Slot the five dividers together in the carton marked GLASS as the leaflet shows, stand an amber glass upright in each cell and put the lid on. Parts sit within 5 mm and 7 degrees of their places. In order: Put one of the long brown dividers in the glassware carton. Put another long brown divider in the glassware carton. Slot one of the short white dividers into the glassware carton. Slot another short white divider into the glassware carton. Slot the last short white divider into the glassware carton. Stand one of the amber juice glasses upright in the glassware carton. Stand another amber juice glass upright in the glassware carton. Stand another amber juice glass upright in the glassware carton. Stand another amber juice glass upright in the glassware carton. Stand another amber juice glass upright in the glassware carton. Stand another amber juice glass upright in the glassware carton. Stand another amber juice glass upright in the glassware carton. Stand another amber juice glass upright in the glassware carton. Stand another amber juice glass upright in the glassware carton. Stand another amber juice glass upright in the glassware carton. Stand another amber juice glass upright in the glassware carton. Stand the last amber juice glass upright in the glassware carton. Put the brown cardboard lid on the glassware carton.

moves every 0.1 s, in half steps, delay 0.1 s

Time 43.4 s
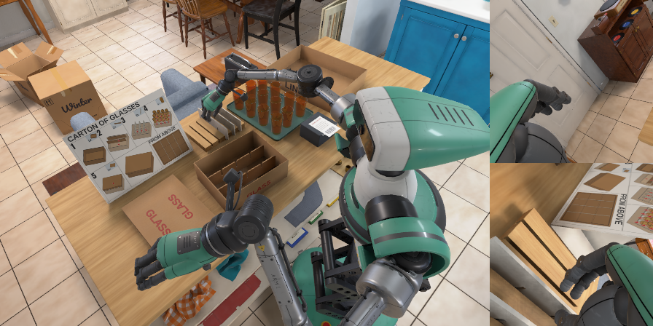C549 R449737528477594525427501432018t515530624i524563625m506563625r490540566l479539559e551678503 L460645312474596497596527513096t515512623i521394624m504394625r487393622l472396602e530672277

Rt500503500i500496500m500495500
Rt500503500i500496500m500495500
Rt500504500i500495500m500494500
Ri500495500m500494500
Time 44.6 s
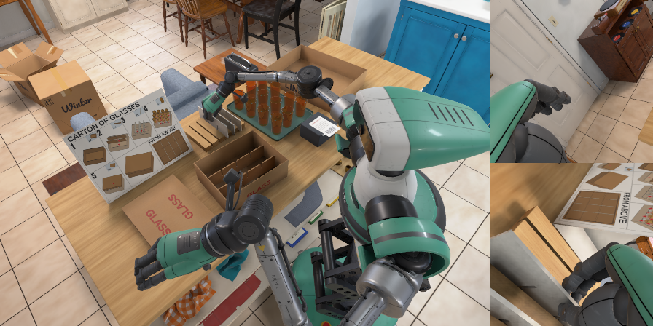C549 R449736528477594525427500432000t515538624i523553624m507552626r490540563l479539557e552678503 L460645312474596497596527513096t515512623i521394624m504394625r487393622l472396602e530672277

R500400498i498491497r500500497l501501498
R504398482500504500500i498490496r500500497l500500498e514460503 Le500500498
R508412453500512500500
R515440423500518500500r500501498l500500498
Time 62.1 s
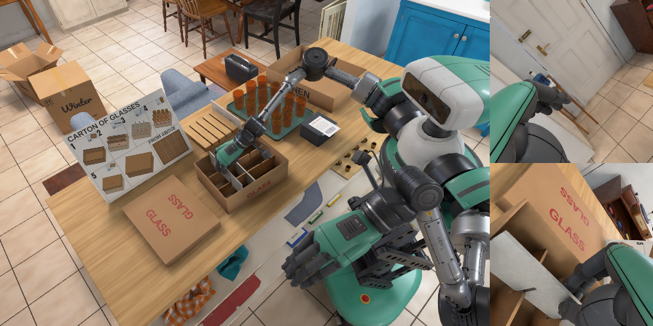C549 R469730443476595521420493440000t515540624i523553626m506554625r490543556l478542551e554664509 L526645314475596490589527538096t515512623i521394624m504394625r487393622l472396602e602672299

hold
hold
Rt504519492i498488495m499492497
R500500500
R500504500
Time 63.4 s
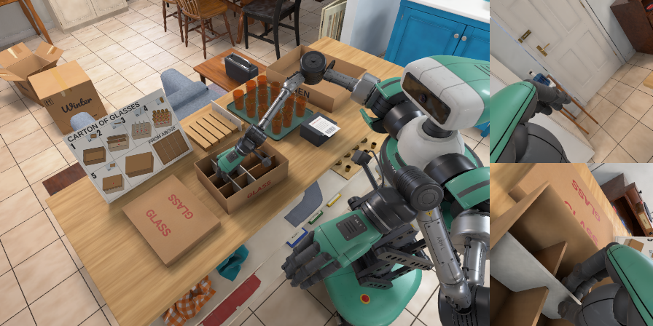C549 R469740444476595520420493440000t515540624i525553626m506554626r490543556l478542551e553667508 L526645314475596490589527538096t515512623i521394624m504394625r487393622l472396602e602672299

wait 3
R500502500t503515494i497492496m500494497
Rt501505498i499497499m500498499
R500500502t500499500i500501500m500501500
R500498502t500499500i500501500
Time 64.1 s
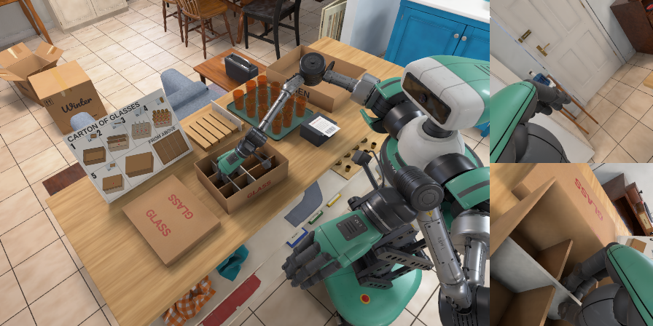C549 R469742443476595520420492440000t515539624i525553625m506554625r490543556l478542551e552668508 L526645314475596490589527538096t515512623i521394624m504394625r487393622l472396602e602672299

Rt500499500i500502500m500502500
R500492500t500498500i500502500m500503500
R500470500t500495500i500507500m500506500r500499501l500499501
R500444500t500491500i500510500m500509500r500499502
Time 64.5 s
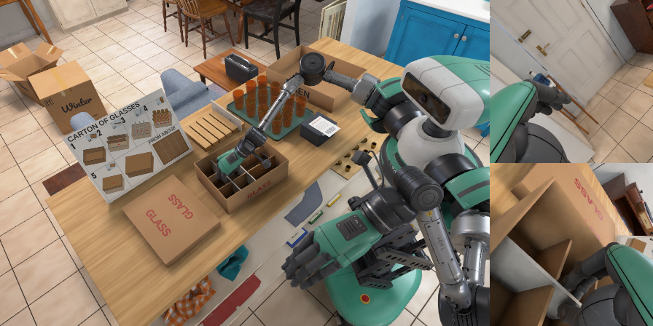C549 R469741443476595520420493440005t515536624i525556626m506557626r490543556l478542551e553668508 L526645314475596490589527538096t515512623i521394624m504394625r487393622l472396602e602672299

R500416502t500493500i499509500r500498506l501498505
R499404512i499505500r500499504l501499503
R498416542500498500500r500499507l501499506e528474528
R498442576502496498500r500499505
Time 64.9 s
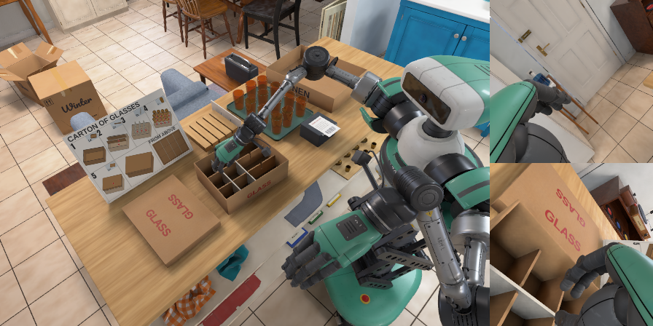C549 R469725445476595520420492440021t515529624i524565625m506565626r490541561l479540555e555663510 L526645314475596490589527538096t515512623i521394624m504394625r487393622l472396602e602672299

R495472600r500499504l500499504
R493488610502498498500
R492498614502496498500
R494498612504496498500e539516539
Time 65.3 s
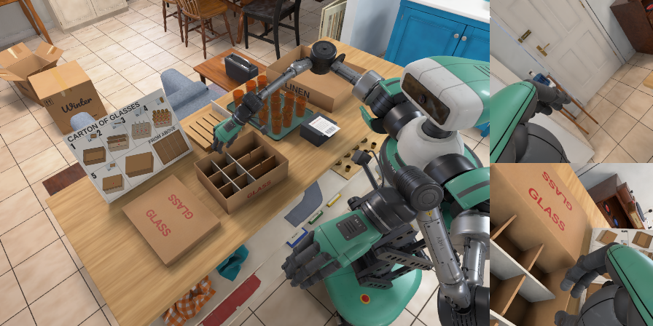C549 R468719465476595521421494438022t515528624i524566625m506565626r490540566l479539559e563664520 L526645314475596490589527538096t515512623i521394624m504394625r487393622l472396602e602672299

R494498612e537516535
R495496610504496500500e532516529
R494500612e530520527
R494500612502496498500e524516520
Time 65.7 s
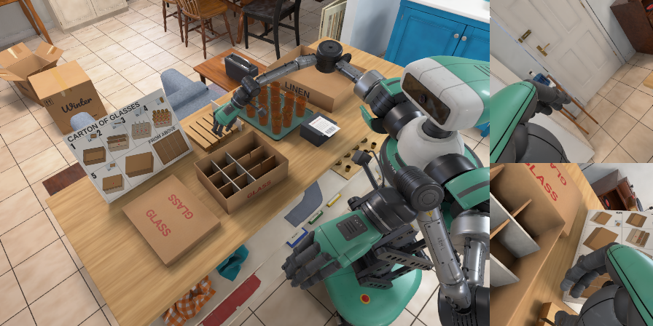C549 R466719488476595522423496436022t515528624i524566625m506565626r490540566l478539560e571667528 L526645314475596490589527538096t515512623i521394624m504394625r487393622l472396602e602672299

R494498614502496498500
R494496612504496498500
R494498612
R494496612504498498500
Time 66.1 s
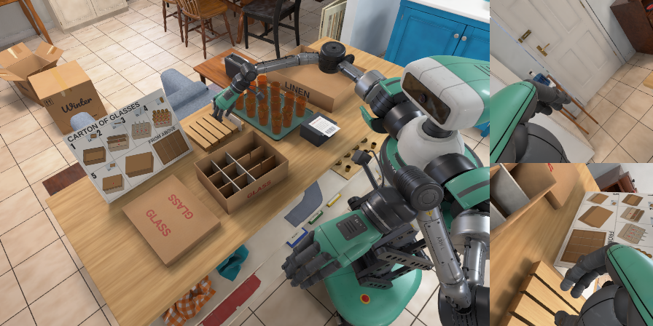C549 R465719511476594523425497434022t515528624i524566625m506565626r490540566l478539560e575671531 L526645314475596490589527538096t515512623i521394624m504394625r487393622l472396602e602672299

R494500612504496498500
R495498610
R494498598502496500500
R495496582504498500500e477496484
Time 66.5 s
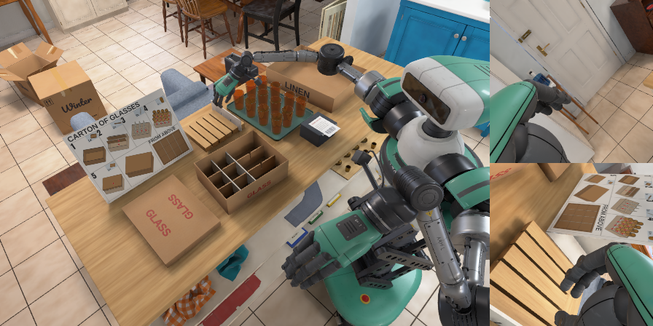C549 R464718533477594524426499432022t515528624i524566625m506565626r490540566l478539560e574672531 L526645314475596490589527538096t515512623i521394624m504394625r487393622l472396602e602672299

R498498548e483494487 Le504498496
R500498518502500500500
hold
hold
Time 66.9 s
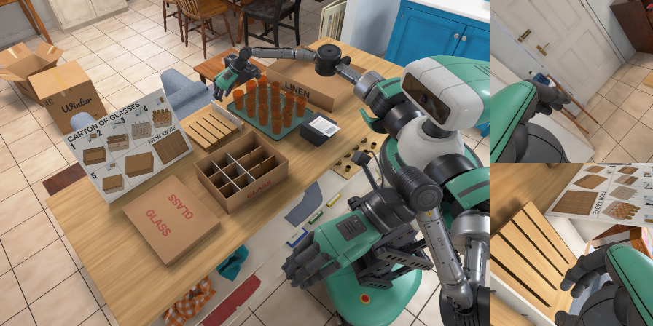C549 R464719541477594525427500432022t515528624i524566625m506565626r490540566l478539560e571672529 L526645314476596490589526538096t515512623i521394624m504394625r487393622l472396602e603672299

hold
R500534502
R500568500
R502590500
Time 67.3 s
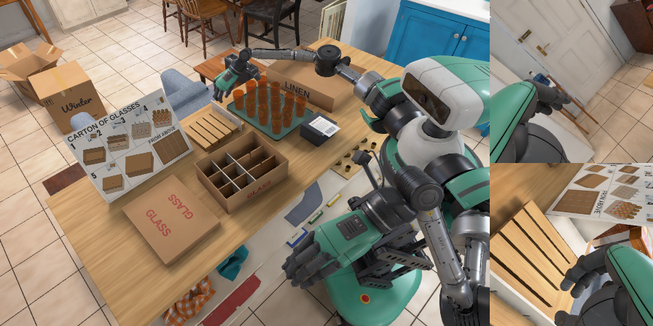C549 R463722542477594525427500432022t515528624i524566625m506565626r490540566l478539560e571672529 L526645314475596490589527538096t515512623i521394624m504394625r487393622l472396602e603671299

R502586500t500503500i500497500m500497500
R502570500t500505500i500495500m500495500
R500552500i500495500m500495500
R500528500500500500500t500504500i500495500m500494500
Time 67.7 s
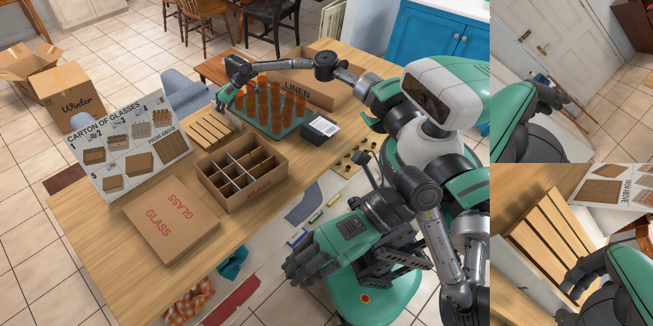C549 R463738541477594525427500432015t515532624i524562626m506562626r490540566l478539560e570678528 L526645314475596490589527538096t515512623i521394624m504394625r487393622l472396602e603671299

Rt500504500i500495500m500494500
Rt500504500i500494500m500494500
Rt500504500i500494500m500494500
Rt500505500i500494500m500495500
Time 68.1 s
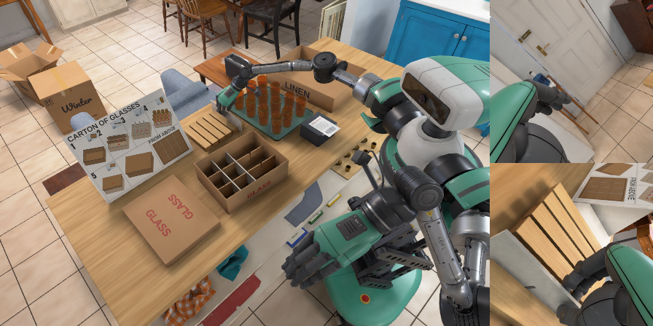C549 R463741542477594525427500432004t515536624i524556626m506555626r490540566l478539560e569679528 L526645314475596490589527538096t515512623i521394624m504394625r487393622l472396602e603671299

Rt500501499i500498499m500499499
Rt501509497i499496498m500496497r500500499l500500499
Rt502516494i498494497m499493496r500500497l501500497
R500490500t502520492i497491496m499491495
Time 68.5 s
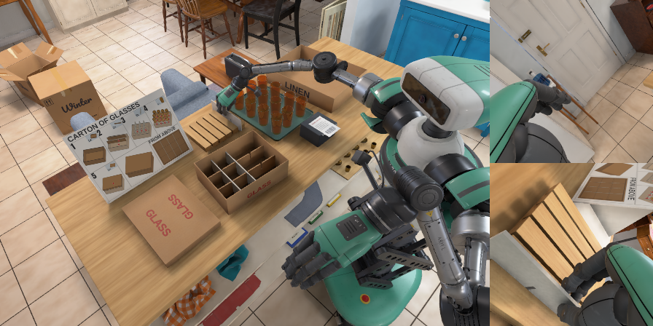C549 R463741542477594525427500432000t515538624i524553625m506553625r490540565l478539559e569679528 L526645314475596490589527538096t515512623i521394624m504394625r487393622l472396602e603671299

R500474500r500500497l501501497
R500452500m500490495r500500497l501501497
R500432500i498491496e504476504
R500414498r500500497l500500498e510466503
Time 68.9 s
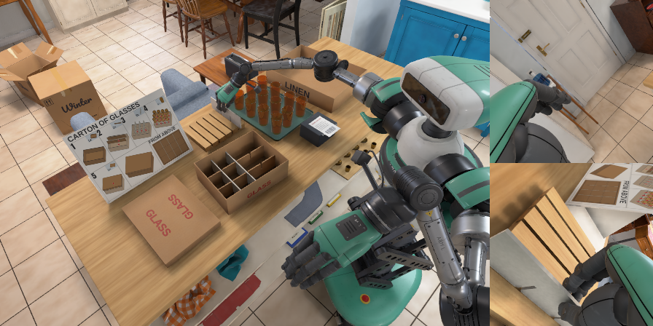C549 R463734542477594525427500432000t515539624i523553625m507553625r490540561l479540555e570678528 L526645314475596490589527538096t515512623i521394624m504394625r487393622l472396602e603671299

R500396496
R506398478500502500500r500501497l500500498
R511414445500508500500
R519444415500514500500
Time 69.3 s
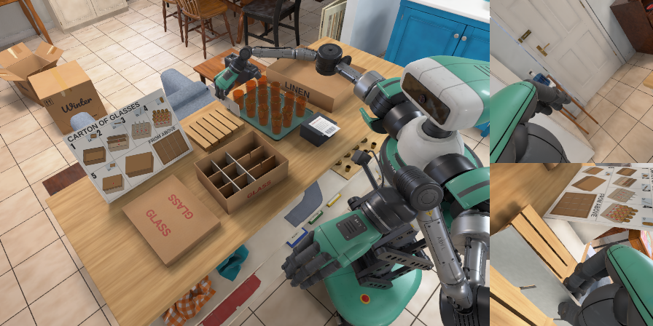C549 R464715539477594525426500432000t515539624i523553625m507552625r491540558l479540553e572671529 L526645314475596490589527538096t515512623i521394624m504394625r487393622l472396602e603671299

R523472396500516500500r499501499l500501499
R530492388500516498500
R538500389500514498500
R547498392498512500500r500501499l500501499
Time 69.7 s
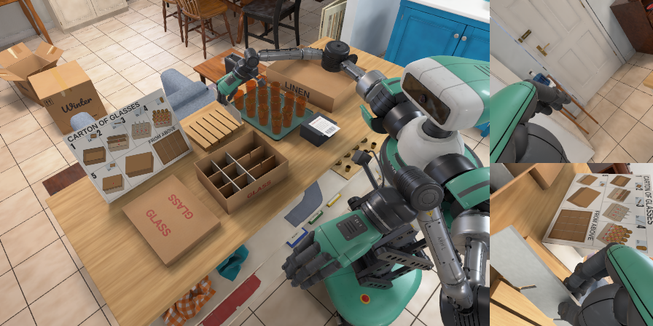C549 R469710518480594528419501441000t515539624i523553625m507552625r490541557l479541552e579671533 L526645314475596490589527538096t515512623i521394624m504394625r487393622l472396602e603671299

R555498396498512500500e521504510
R561498397498512500500e516500505
R563498399500514500500
R567500401500516498500
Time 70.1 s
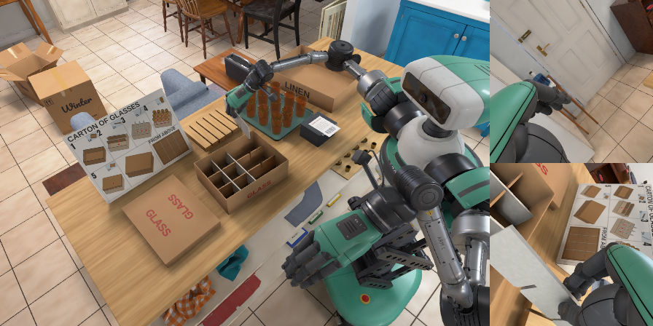C549 R481710497482594530415500448000t515539624i523553625m507552625r490542556l478542551e583672536 L526645314475596490589527538096t515512623i521394624m504394625r487393622l472396602e603671299

R566498403498516498500
R568498403498514498500
R570498406500514498500
R566498413500512498500e475468482
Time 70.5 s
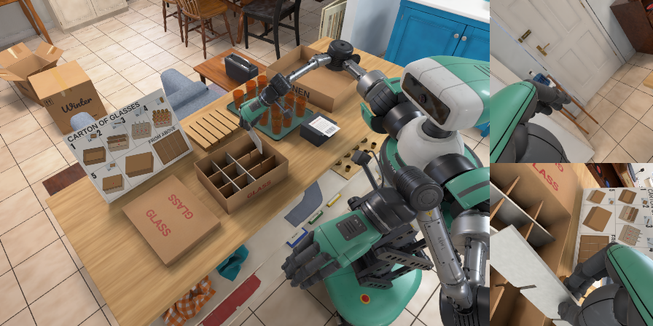C549 R495709478485594531410500457000t515539624i523553625m507552625r490542556l478542551e582671535 L526645314475596490589527538096t515512623i521394624m504394625r487393622l472396602e603671299

R559498425500510500500
R541498447498508500500
R522500476
hold
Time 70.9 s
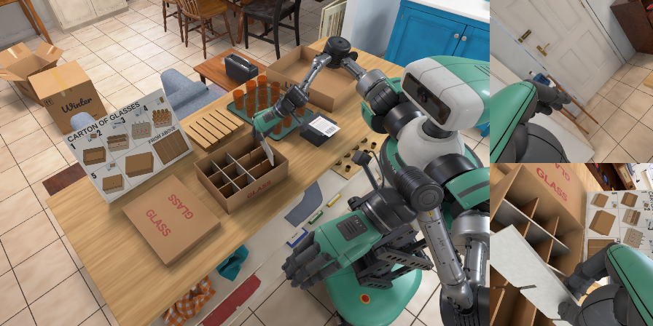C549 R505709464487594532407499463000t515539624i523553625m507552625r490542556l478542551e578666532 L526645313475596490589527538096t515512623i521394624m504394625r487393622l472396602e603671299

R500500502500500498500
Ri499491497m498490494r500501500
hold
R496500500500498500500
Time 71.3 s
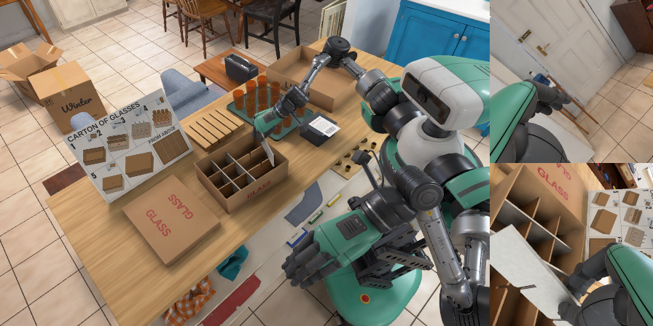C549 R505709465488594532407500464000t515539624i524553625m507552625r490543556l478542551e577665532 L526645314475596490589527538096t515512623i521394624m504394625r487393622l472396602e603671299

R478512504497494506500
R459526509497492510500
R461538509497494508500
R475540506499494506500
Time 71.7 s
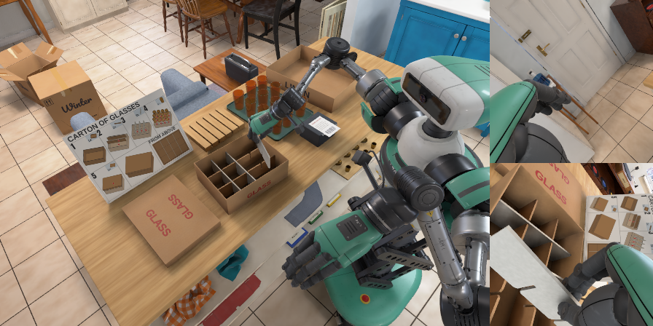C549 R500712465483594530408496460000t515539624i524553626m507552625r490543556l478542551e577667532 L526645314475596490589527538096t515512623i521394624m504394625r487393622l472396602e603671299

R490538503500494504500
R498532502500492502500
R502522500498482500500
R502514500498470500500
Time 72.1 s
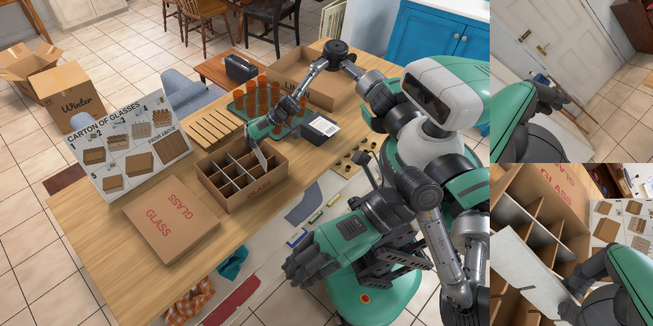C549 R497720466480594529411495456000t515539624i524553626m507552625r490543556l478542551e577669532 L526645314475596490589527538096t515512623i521394624m504394625r487393622l472396602e603671299

R502512502500464502500
R502510502500466502500
R500506500500478500500
R500504500
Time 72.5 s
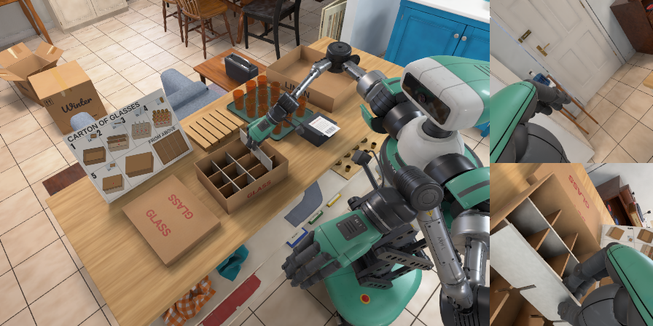C549 R498722466473593524423494436000t516539624i524553626m507552625r490543556l478542551e582673535 L526645314475596490589527538096t515512623i521394624m504394625r487393622l472396602e603671299

R500512500
R502522500
R500528502
R500528500
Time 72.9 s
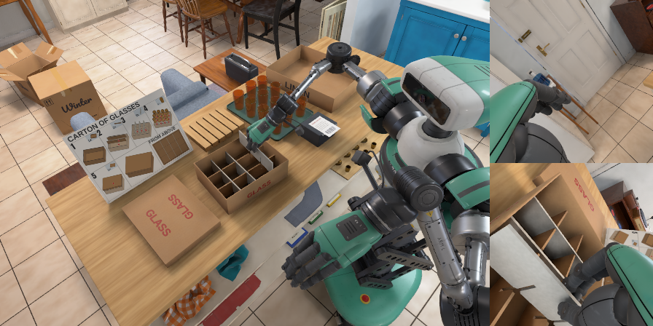C549 R498725466473594523424495435000t515539624i524553626m507552625r490543556l478542551e582674536 L526645314475596490589527538096t515512623i521394624m504394625r487393622l472396602e603671299

R500528500
R502526500
R502518500
hold
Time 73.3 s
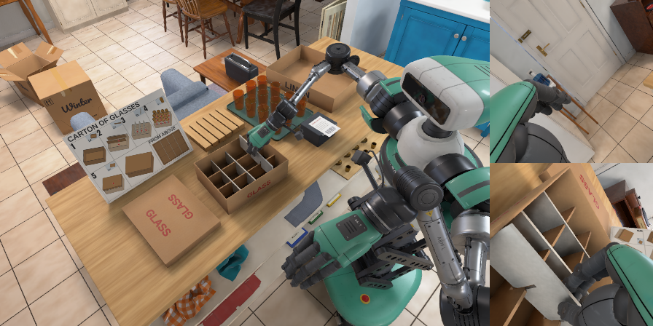C549 R498731466474594523424495435000t515539624i524553626m507552625r490543556l478542551e582675535 L526645314475596490589527538096t515512623i521394624m504394625r487393622l472396602e603671299

hold
hold
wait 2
R500496500
hold
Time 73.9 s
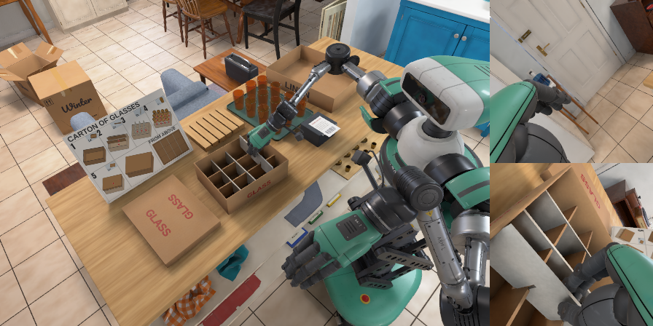C549 R498731466473594523424495435000t515539624i524553626m507552625r490543556l478542551e582675535 L526645314475596490589527538096t515512623i521394624m504394625r487393622l472396602e603671299

hold
hold
hold
R498500500494498499500
R498502502490496499500
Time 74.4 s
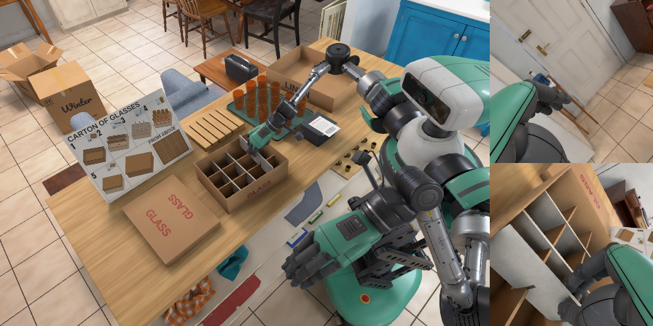C549 R498731466473594523424494435000t515539624i524553626m507552625r490543556l478542551e582675535 L526645314475596490589527538096t515512623i521394624m504394625r487393622l472396602e603671299

R498510502492496499500
R500520502
R500524500
R500522500m498491495
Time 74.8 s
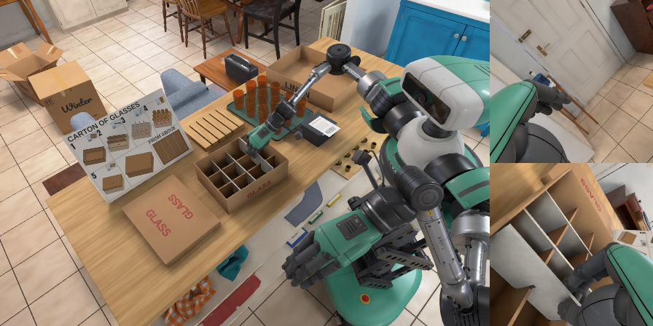C549 R497734466473595518425492434000t515539624i524553626m507552625r490543556l478542551e583676536 L526645314475596490589527538096t515512623i521394624m504394625r487393622l472396602e603671299

R500512500
R502506500
Rt502518493m500492496
hold
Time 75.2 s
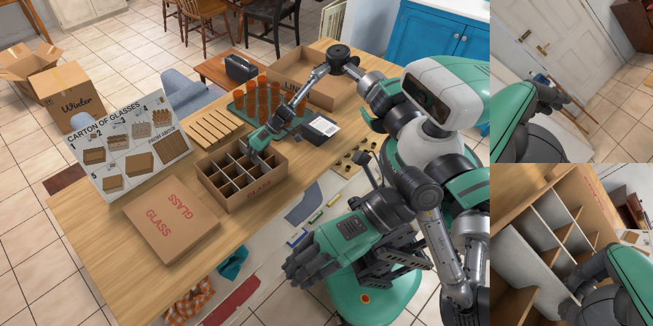C549 R497736466473595518425492434000t515539624i524553626m505552625r490543556l478542551e583676536 L526645314475596490589527538096t515512623i521394624m504394625r487393622l472396602e603671299

hold
R500512500
R500526500m499490495
R500532500
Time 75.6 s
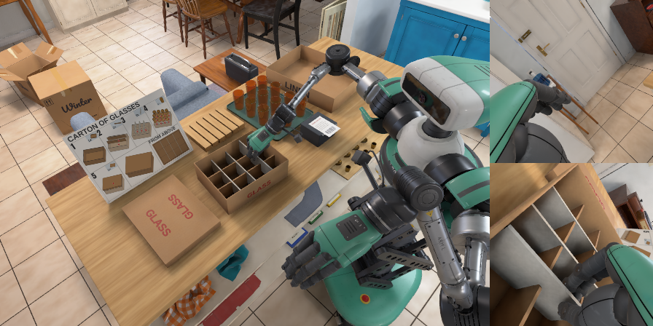C549 R497738466474595518425492434000t515539624i524553626m507553625r490543556l478542551e583676536 L526645314475596490589527538096t515512623i521394624m504394625r487393622l472396602e603671299

R500524500
R500514500
hold
hold
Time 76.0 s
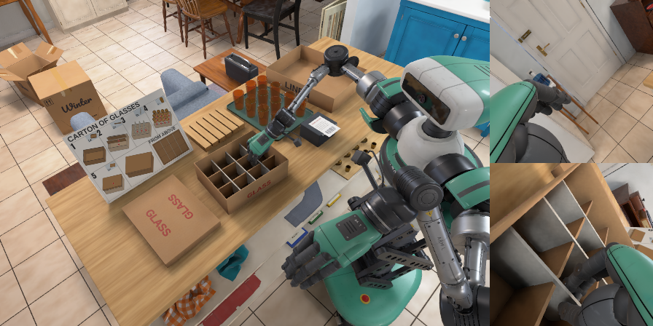C549 R497742466473595518425492434000t515539624i524553626m507553625r490543556l478542551e581677535 L526645314475596490589527538096t515512623i521394624m504394625r487393622l472396602e603671299

hold
R500500500t501513495i498493497m499493496
R500498500t500505499i499498499m499497499
R500496500t500499500i500501500m500501500
Rt500499500i500501500
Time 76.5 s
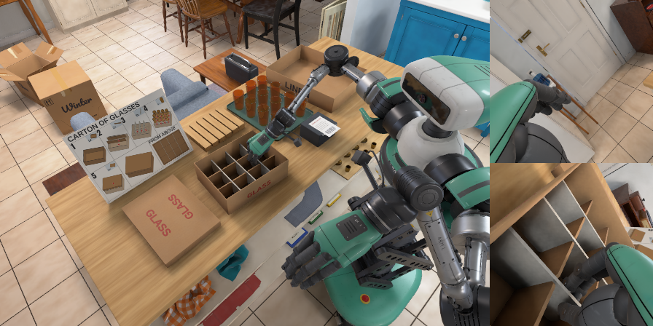C549 R497742466474595518425492434000t515538624i524554626m507553625r490543556l478542551e581677535 L526645314475596490589527538096t515512623i521394624m504394625r487393622l472396602e603671299

R500496500t500499500i500502500m500502500
R500492500t500498500i500502500m500502500
R500472500t500494500i500507500m500507500r500499501l500499501
R500450500t500491500i500510500m500510500r500498504
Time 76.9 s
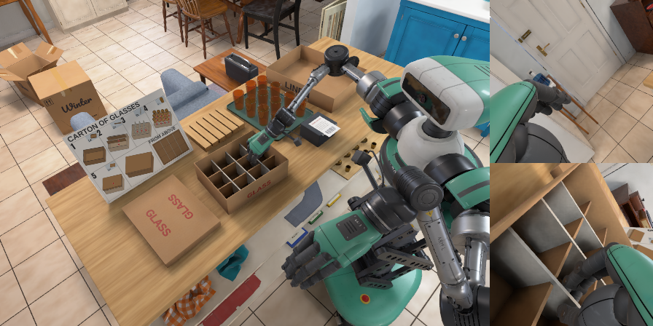C549 R497741466473595518425492434005t515536624i524556626m507556626r490543556l478542551e582677535 L526645314475596490589527538096t515512623i521394624m504394625r487393622l472396602e603671299

R500428500t500494500l501498505
R500414500i500504500r500499507l501499504
R500416500t500499500m499502500
R500432500r500500504l500500502
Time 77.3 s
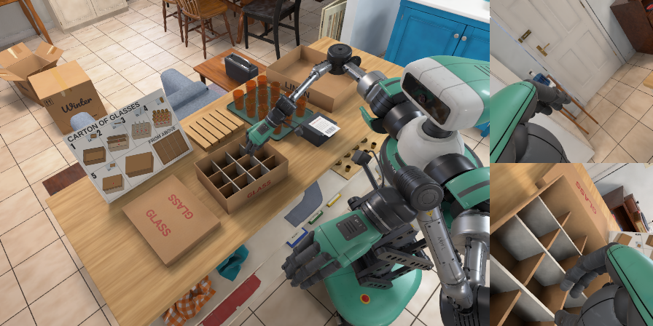C549 R497726466473595518425492434021t515529624i524565626m507565626r490541562l479540555e584676536 L526645314475596490589527538096t515512623i521394624m504394625r487393622l472396602e603671299

R500462500r500500502
Rr500500502l500500502
hold
R500500500l500500502
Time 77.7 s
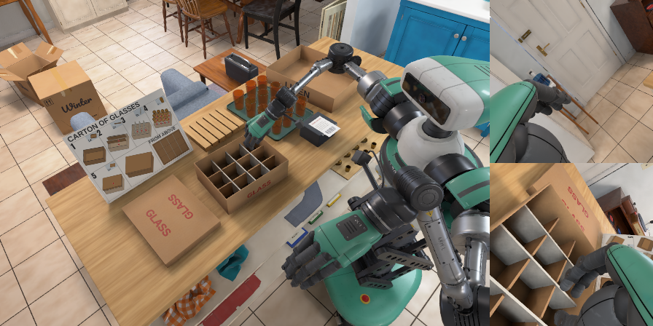C549 R497719466473595518425492434022t515528624i524565626m506566626r490541566l478540558e584675536 L526645314475596490589527538096t515512623i521394624m504394625r487393622l472396602e603671299

hold
Rt500499500i500502500m500499499
Rt500490502i499512502m499492494
Rt499476502i497526502m499479476
Rt500466500i494533499m500479460
Rt500470497i495527496m501489463l501500501
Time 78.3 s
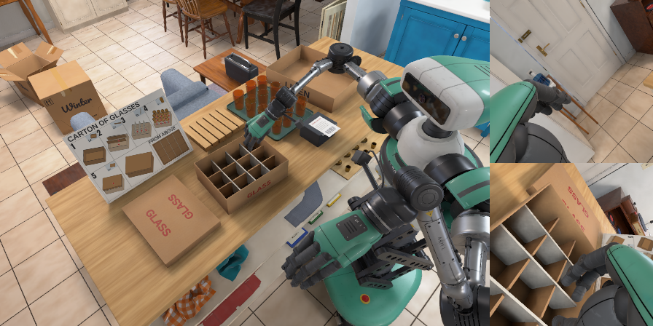C549 R497719466473595518425492434034t515518626i523579628m505554616r490541566l478539559e584675536 L526645314475596490589527538096t515512623i521394624m504394625r487393622l472396602e603671299

Ri494514496m501500476
Rm501501489
Rm500500495
hold
